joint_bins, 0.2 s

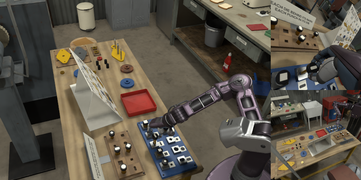R joints 109 39 -124 117 56 -43 67, 491 -65 915, 0 0 -100, 87 49 0, 21, tips 12 21 104, 20 56 105, 5 54 105, -8 35 48, -18 35 43. Torso joints 627. Base. Camera -82 446 1843, 63 -43 -65, -57 -82 1

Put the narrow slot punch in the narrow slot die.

126 128 128 128 126 128 129 21 128 128 128 128 128 128 128 128 128 128 128 128 128 128 128 128 128 128 128
